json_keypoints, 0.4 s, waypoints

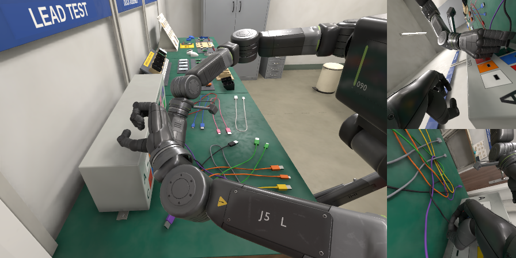R 640 14 16, 43 2 -90, -5 100 0, 0, tips 18 41 108, 19 52 109, 7 46 62, -10 44 55, -22 42 50. L 702 102 203, 90 -42 -6, 39 87 -32, 9, tips 18 -30 107, 18 -64 108, 6 -44 74, -10 -41 66, -21 -39 59. Base. Camera 569 463 431, -2 -83 -56, -100 4 -2
{"right": {"points": [589.2, 11.9, 125.0, 640.9, 4.1, 16.5, 639.9, 24.1, 16.5], "thumb": [17.8, 41.2, 108.0], "index": [18.8, 52.5, 109.0], "middle": [6.5, 45.6, 61.8], "ring": [-10.0, 43.8, 55.2], "little": [-22.4, 42.2, 50.4]}, "left": {"points": [593.3, 153.3, 209.5, 707.4, 115.2, 198.0, 696.0, 89.7, 207.4], "thumb": [17.7, -29.5, 106.5], "index": [17.6, -64.4, 107.7], "middle": [6.0, -43.7, 74.0], "ring": [-9.6, -40.5, 65.7], "little": [-21.5, -38.9, 59.2]}, "base": [0.0, 0.0, 0.000]}

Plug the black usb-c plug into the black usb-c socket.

{"right": {"points": [593.1, 11.9, 124.2, 645.1, 4.0, 15.8, 644.0, 24.5, 15.8], "thumb": [19.9, 57.8, 96.2], "index": [22.9, 35.6, 97.1], "middle": [6.5, 45.7, 61.1], "ring": [-10.1, 43.9, 55.0], "little": [-21.8, 42.0, 50.3]}, "left": {"points": [593.2, 153.5, 209.0, 707.3, 115.3, 197.5, 696.0, 90.0, 206.8], "thumb": [17.7, -30.2, 106.1], "index": [17.5, -63.5, 107.2], "middle": [5.7, -44.0, 74.2], "ring": [-9.7, -40.6, 65.2], "little": [-21.3, -38.8, 59.1]}}
